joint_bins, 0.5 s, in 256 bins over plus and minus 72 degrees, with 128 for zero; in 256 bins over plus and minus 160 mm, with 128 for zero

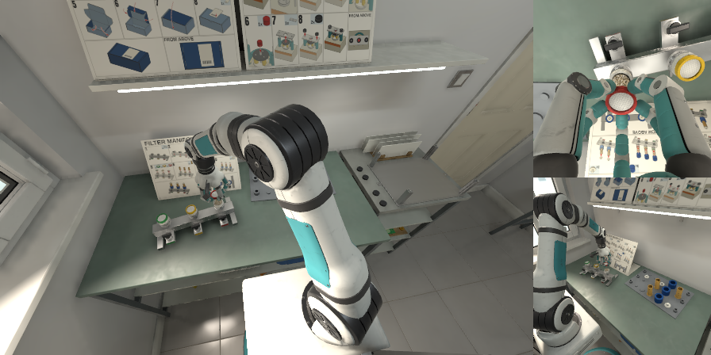R joints -33 28 99 0 53 0, 522 301 170, 1 0 -100, 84 54 1, 37, tips 0 -27 146, 24 -9 147, 15 21 147, -16 22 147, -26 -8 147. Torso joints 713. Base. Camera 19 175 817, 65 -12 -75, -18 -98 0

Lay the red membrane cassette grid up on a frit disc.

128 135 129 129 121 127 36 128 128 128 128 128 128 128 128 128 128 128 128 128 128 128 128 128 128 128
